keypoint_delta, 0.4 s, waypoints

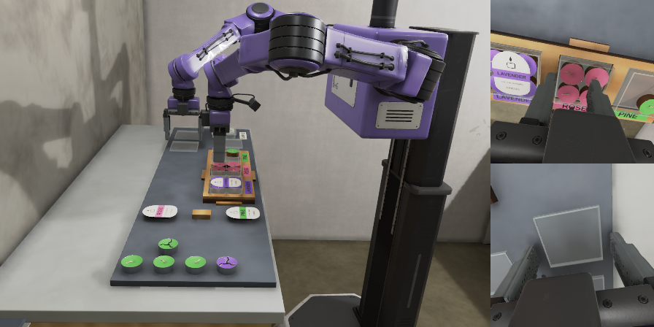R -177 404 1283, 0 100 0, -100 0 -4, 94. L -52 372 1035, 0 100 0, -4 0 100, 42. Base. Camera 454, 2 36 93, 100 -4 0

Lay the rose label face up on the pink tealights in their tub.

R500500500 L452499407499500522501500478 B500500500
